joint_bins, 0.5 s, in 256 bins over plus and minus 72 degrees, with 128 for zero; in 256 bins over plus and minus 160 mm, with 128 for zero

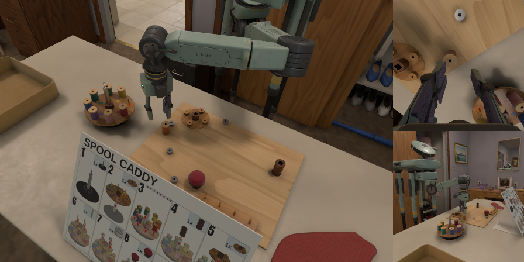R joints -47 105 83 111 73 90 58, 671 -88 97, 1 -1 -100, 84 -55 1, 43. Torso joints 592. Base. Camera 1168 325 709, -60 -32 -73, -52 85 5

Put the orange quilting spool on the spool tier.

122 126 130 132 131 126 130 92 128 128 128 128
